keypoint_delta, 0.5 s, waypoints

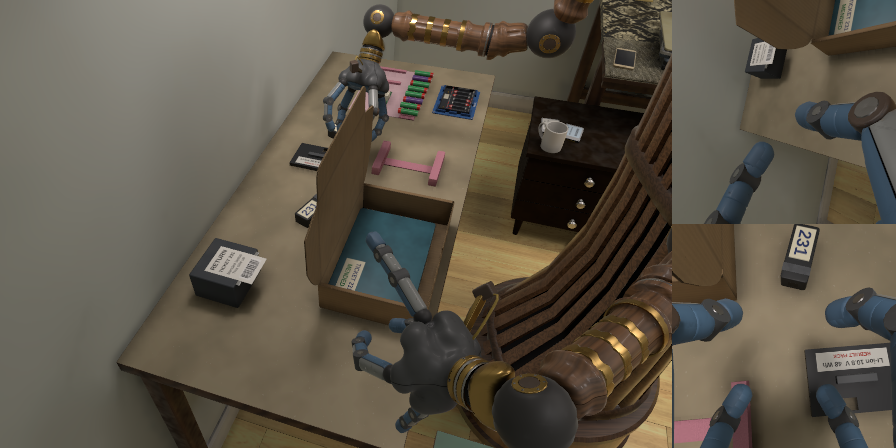R 31 830 1175, -26 77 -58, -44 45 78, 98, tips 0 -59 179, 59 0 179, 0 59 179, -58 0 179. L 60 678 448, -48 53 70, 87 14 48, 34, tips 0 27 179, 146 0 158, 0 -27 178, -146 0 157. Base. Camera 1776, -1 71 71, 100 1 0

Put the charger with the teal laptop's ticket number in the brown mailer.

R403570336496496495498502503t500500500i501500500m500501500r500500500 L500500499505501503497499499t500500500i500500500m500500500r500500500 B500500500
